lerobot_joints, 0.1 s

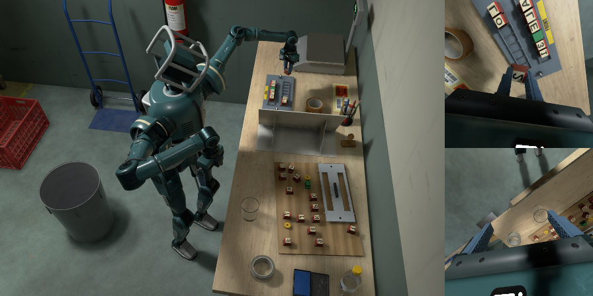R joints 131 53 -103 116 -59 97 -118, 360 -210 346, 0 0 -100, 0 100 0, 110. L joints 42 106 -61 66 108 -78 34, 232 733 171, 1 1 -100, -95 30 -1, 25. Torso joints 499. Base. Camera 919 -926 1560, -37 53 -76, 83 55 -3
{"right_j1.pos": 131.3, "right_j2.pos": 52.7, "right_j3.pos": -103.4, "right_j4.pos": 115.7, "right_j5.pos": -59.3, "right_j6.pos": 97.4, "right_j7.pos": -117.9, "right_grip.pos": 100, "left_j1.pos": 42.4, "left_j2.pos": 105.9, "left_j3.pos": -61.5, "left_j4.pos": 65.8, "left_j5.pos": 108.4, "left_j6.pos": -78.3, "left_j7.pos": 33.9, "left_grip.pos": 23, "t1.pos": 499.3, "forward.pos": 0.0, "left.pos": 0.0, "turn_left.pos": 0.0}

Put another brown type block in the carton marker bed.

{"right_j1.pos": 131.3, "right_j2.pos": 52.7, "right_j3.pos": -103.4, "right_j4.pos": 115.7, "right_j5.pos": -59.3, "right_j6.pos": 97.4, "right_j7.pos": -117.9, "right_grip.pos": 100, "left_j1.pos": 41.5, "left_j2.pos": 104.2, "left_j3.pos": -63.4, "left_j4.pos": 63.2, "left_j5.pos": 109.5, "left_j6.pos": -76.5, "left_j7.pos": 41.6, "left_grip.pos": 0, "t1.pos": 499.3, "forward.pos": 0.0, "left.pos": 0.0, "turn_left.pos": 0.0}
